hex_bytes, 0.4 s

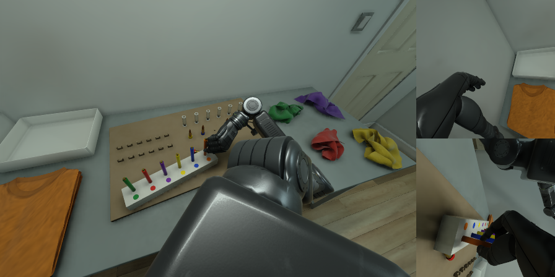R 13 466 357, -80 59 9, -12 -1 -99, 1, tips 16 34 124, 18 56 126, 7 45 63, -10 42 56, -22 41 51. L -518 -4 38, 0 100 0, 87 0 -49, 96, tips 15 12 123, 21 -106 124, 4 -106 125, -13 -107 122, -28 -104 102. Base. Head -61 48. Camera 1369, 3 76 65, 100 -4 0

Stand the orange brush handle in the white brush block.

868800854800800800FFF80C7FB8038008008008008008007F480A7F68008008008047FE801800800800000800800800800800800800800800800800800800800800800800800800800
